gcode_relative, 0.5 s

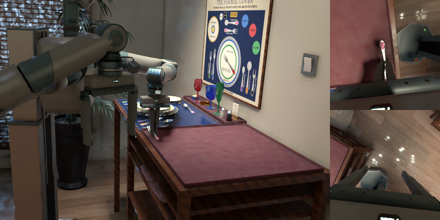R 275 -551 221, 0 0 -100, -77 -64 0, 128. L 400 63 28, 0 0 -100, -96 -27 0, 6. Base. Camera 380 -1439 532, 4 97 -26, 100 -3 4

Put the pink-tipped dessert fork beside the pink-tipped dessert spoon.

T1 G91 G1 X0.0 Y0.2 Z0.1
T2 G91 G1 X29.9 Y85.8 Z38.5 A0.4 B0.1 C19.5 S0.1
